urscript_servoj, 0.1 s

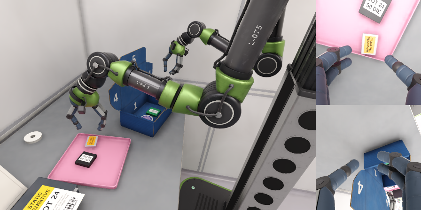R joints 7 -20 130 9 -66 -157, 420 -194 154, 14 37 -92, -93 37 1, 30, tips 0 -24 146, 12 23 146, -12 23 146. L joints 6 0 104 -17 -68 -153, 521 296 90, 0 0 -100, 85 52 0, 55, tips 0 37 146, 12 -35 147, -12 -36 147. Torso joints 752. Base. Camera 108 674 512, 33 -78 -53, -91 -42 6
servoj([0.1236, -0.3424, 2.2685, 0.1489, -1.1526, -2.7435]) # right
rq_move(194) # right
set_thumb([0.000, -0.024, 0.146]) # right
set_index([0.012, 0.023, 0.146]) # right
set_middle([-0.012, 0.023, 0.146]) # right
servoj([0.1032, 0.0071, 1.8107, -0.3002, -1.1858, -2.6745]) # left
rq_move(144) # left
set_thumb([0.000, 0.037, 0.146]) # left
set_index([0.012, -0.035, 0.147]) # left
set_middle([-0.012, -0.036, 0.147]) # left
set_torso([0.752])
set_base([0.000, 0.000, 0.0000])

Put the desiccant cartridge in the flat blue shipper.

servoj([0.1235, -0.3430, 2.2694, 0.1489, -1.1526, -2.7435]) # right
set_middle([-0.012, 0.023, 0.147]) # right
servoj([0.1159, -0.0044, 1.7010, -0.3041, -1.0645, -2.6566]) # left
rq_move(150) # left
set_thumb([0.000, 0.035, 0.146]) # left
set_index([0.012, -0.035, 0.146]) # left
set_middle([-0.012, -0.033, 0.147]) # left
